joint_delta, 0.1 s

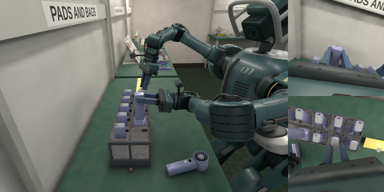R joints 121 34 -107 100 104 -76 44, 494 -111 1024, 26 9 -96, 33 -95 0, 22. L joints 100 25 -115 125 -11 -96 111, 519 50 1048, 99 -9 14, -9 -100 -1, 29. Torso joints 319. Base. Camera 541 641 1351, -6 -89 -45, -100 7 -2

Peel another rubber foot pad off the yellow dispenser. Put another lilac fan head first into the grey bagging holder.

R500488499494500501515494 L454482459473447484532491 B500500500
